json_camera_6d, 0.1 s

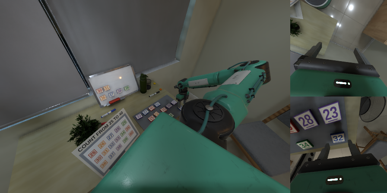R 331 73 868, 15 83 54, 82 -41 41, 62. L -665 249 4, 0 70 71, -64 55 -54, 110. Base. Head -50 45. Camera 1483, 0 -70 -71
{"right": {"position": [0.331, 0.073, 0.868], "rotation": [-0.560, -0.378, 0.737, 0.816, -0.408, 0.411], "gripper": 0.062}, "left": {"position": [-0.665, 0.249, 0.004], "rotation": [0.768, 0.455, -0.451, -0.640, 0.546, -0.540], "gripper": 0.110}, "base": [0.000, 0.000, 0.000], "head": [-0.876, 0.790]}

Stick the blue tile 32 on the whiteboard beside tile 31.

{"right": {"position": [0.331, 0.075, 0.869], "rotation": [-0.559, -0.375, 0.739, 0.815, -0.410, 0.408], "gripper": 0.062}, "left": {"position": [-0.665, 0.249, 0.004], "rotation": [0.768, 0.455, -0.450, -0.640, 0.547, -0.540], "gripper": 0.110}, "base": [0.000, 0.000, 0.000], "head": [-0.875, 0.790]}
